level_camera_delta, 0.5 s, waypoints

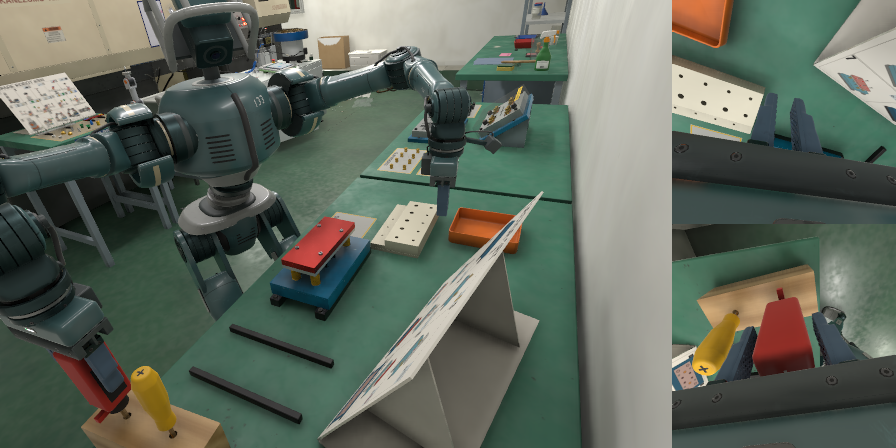R -347 390 319, 2 100 3, -93 1 37, 60. L 189 403 698, 0 100 0, -32 0 -95, 16. Base. Camera 565, -4 52 85, 100 9 0

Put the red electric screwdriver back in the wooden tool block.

R503417509500500500500 L500500500 B500500500
